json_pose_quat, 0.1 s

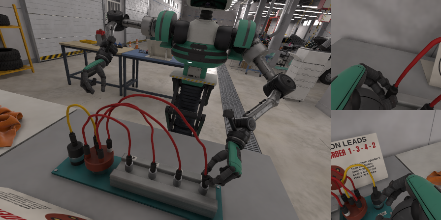R 486 -334 257, 40 53 -75, 80 -61 0, 25, tips 15 27 124, 24 67 126, 6 67 125, -10 40 66, -21 39 60. L 622 148 118, 34 -64 -69, -89 -45 -1, 2, tips 25 -41 122, 23 -69 127, 5 -46 119, -10 -43 56, -22 -42 51. Base. Camera 992 69 523, -86 -19 -48, -28 95 11
{"right": {"position": [0.486, -0.334, 0.257], "rotation": [0.157, -0.839, -0.415, -0.316], "gripper": 0.025, "thumb": [0.015, 0.027, 0.124], "index": [0.024, 0.067, 0.126], "middle": [0.006, 0.067, 0.125], "ring": [-0.010, 0.040, 0.066], "little": [-0.021, 0.039, 0.060]}, "left": {"position": [0.622, 0.148, 0.118], "rotation": [0.202, 0.783, -0.481, 0.339], "gripper": 0.002, "thumb": [0.025, -0.041, 0.122], "index": [0.023, -0.069, 0.127], "middle": [0.005, -0.046, 0.119], "ring": [-0.010, -0.043, 0.056], "little": [-0.022, -0.042, 0.051]}, "base": [0.000, 0.000, 0.000]}

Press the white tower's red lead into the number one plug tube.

{"right": {"position": [0.487, -0.335, 0.257], "thumb": [0.016, 0.027, 0.124], "middle": [0.006, 0.067, 0.126], "little": [-0.021, 0.039, 0.059]}, "left": {"position": [0.623, 0.148, 0.117], "rotation": [0.203, 0.783, -0.481, 0.339], "gripper": 0.000, "thumb": [0.023, -0.049, 0.119], "index": [0.022, -0.054, 0.123], "middle": [0.006, -0.053, 0.123], "ring": [-0.010, -0.044, 0.056]}}
